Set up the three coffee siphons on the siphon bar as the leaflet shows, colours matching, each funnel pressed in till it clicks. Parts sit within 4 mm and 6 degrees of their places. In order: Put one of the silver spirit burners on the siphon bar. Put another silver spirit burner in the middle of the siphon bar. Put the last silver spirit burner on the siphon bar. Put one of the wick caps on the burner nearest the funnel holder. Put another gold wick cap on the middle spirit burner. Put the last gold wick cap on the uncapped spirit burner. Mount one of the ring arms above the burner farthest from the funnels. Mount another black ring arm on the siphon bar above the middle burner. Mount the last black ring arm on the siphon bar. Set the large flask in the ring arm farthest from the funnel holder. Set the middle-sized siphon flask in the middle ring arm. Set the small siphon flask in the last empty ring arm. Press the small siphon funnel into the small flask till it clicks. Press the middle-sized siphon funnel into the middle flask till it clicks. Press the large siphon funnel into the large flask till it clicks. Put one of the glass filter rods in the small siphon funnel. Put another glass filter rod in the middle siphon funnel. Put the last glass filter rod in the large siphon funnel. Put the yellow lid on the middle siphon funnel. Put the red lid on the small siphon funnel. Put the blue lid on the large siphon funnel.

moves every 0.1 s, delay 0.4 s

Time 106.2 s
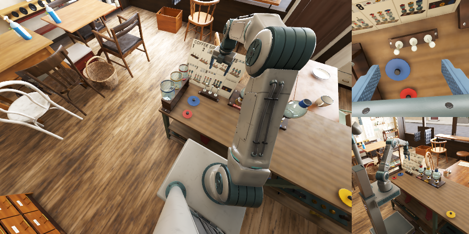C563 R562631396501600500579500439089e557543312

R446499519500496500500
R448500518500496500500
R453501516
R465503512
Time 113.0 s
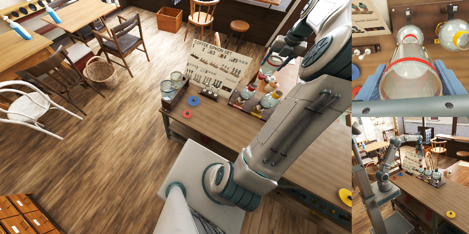C563 R620607375501600502586500449068e578536297

R500519500
R500514500
R500511500
R500510500
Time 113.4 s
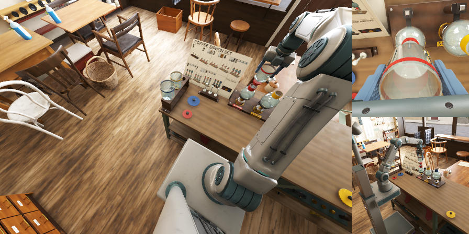C563 R620620375501600502586500449068e579538299

R500506500
hold
hold
R501505500
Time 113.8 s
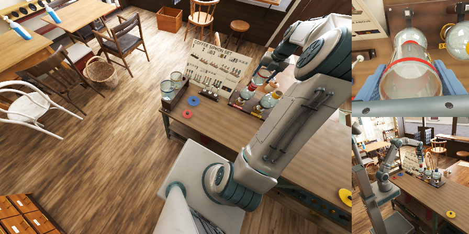C563 R620625375501600502586500449068e580539300

R501508500
R501512501
R501515501
R501515501
hold
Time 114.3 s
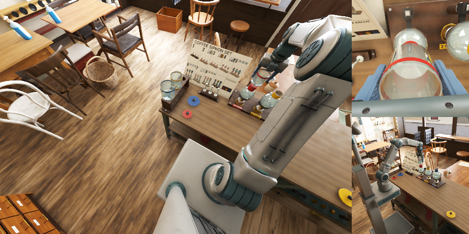C563 R620626375501600502586500449068e580539301

R501510501
R501506501
R501503501
R501501501
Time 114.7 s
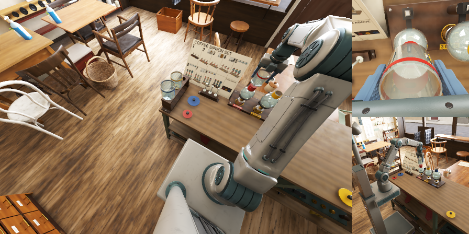C562 R621626376501600503586500449068e581540302

R500501500
R500501500
hold
hold
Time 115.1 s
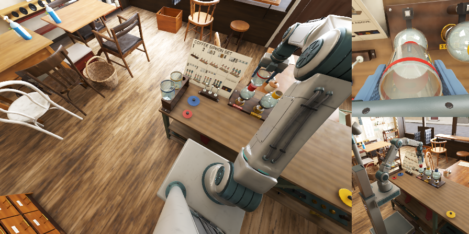C563 R620626375501600502586500449068e580539301

R500501500500500500515
hold
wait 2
R500495500
R500486500
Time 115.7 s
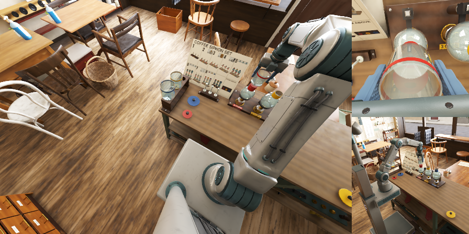C563 R620626375501600502586500449080e580539301

R500476500
R500468499
R496464500
R489464501
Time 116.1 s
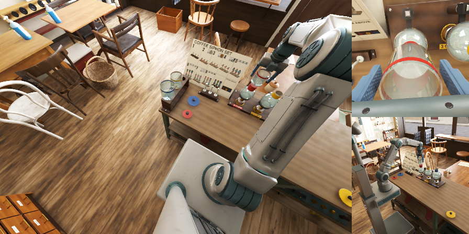C563 R620624375501600502586500449083e580539300

R475472504
R460485506
R450498507500500500518
R446506508
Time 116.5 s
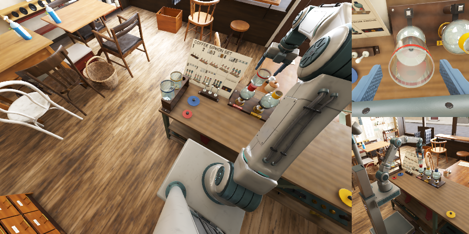C563 R619612375501600502586500449083e578537298

R446510508
R446512508
R446512508499500501500
R446512508
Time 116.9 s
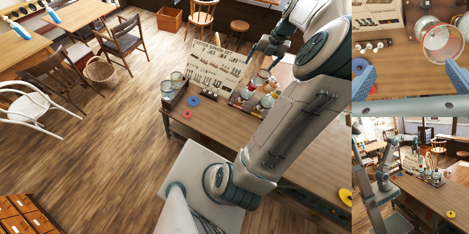C563 R602607378501600502586500449101e572533296

R446512508
R446512508
R446511508
R446511508
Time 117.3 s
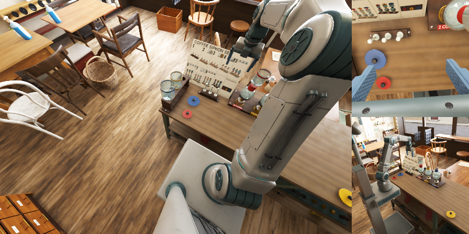C563 R580611381501600501586500449101e563531296

R445512508
R445512508
R446512508
R446512507
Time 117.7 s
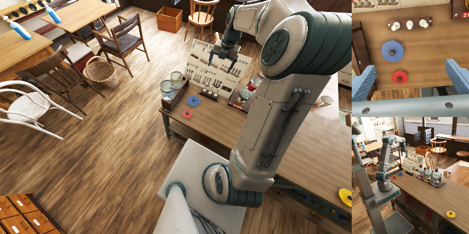C563 R557616384501600501586500448101e555532299

R446511508
R446511508
R448512508
R451512507500500501500
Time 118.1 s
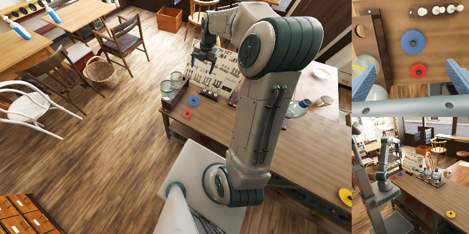C563 R534621387501600501586500449101e547536303

R460512505
R472511504
R484508502
R494504501
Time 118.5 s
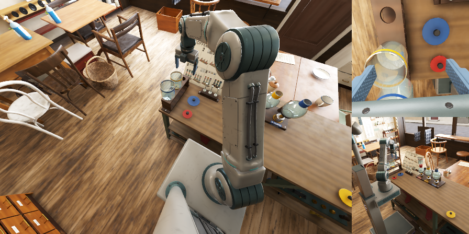C563 R512626391501600500586500449101e537542309

R499501500
hold
hold
R501509499
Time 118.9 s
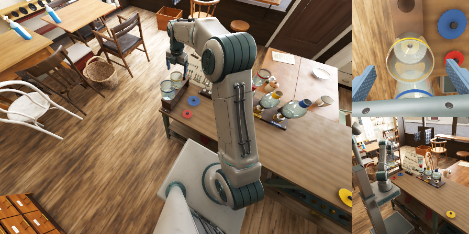C563 R501630392500600500586500448101e531547313

R501520499
R501531499
R501535500
R500531500
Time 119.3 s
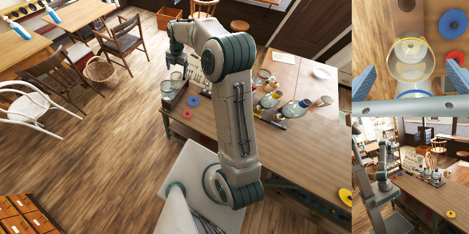C563 R501631392500600501586500449101e531547313

R500523500
R500512500
hold
hold
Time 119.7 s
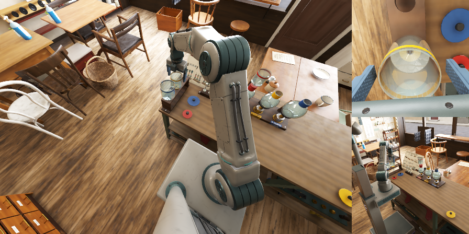C563 R502643392500600500586500448101e530550315

R500499499500500500460
R500500499499500500460
R500500500500500500460
R500500500500500500490
